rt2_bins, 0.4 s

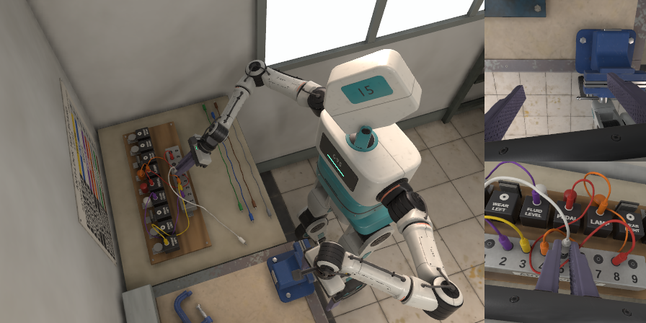R 600 -394 88, 71 -11 -70, -15 -99 0, 13. L 399 300 281, 0 0 -100, 0 -100 0, 128. Base. Camera 742 540 1576, -22 -48 -85, -89 45 -2

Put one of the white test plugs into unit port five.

0 128 129 124 130 129 128 255 128 128 128 128 128 128 0 128 128 128
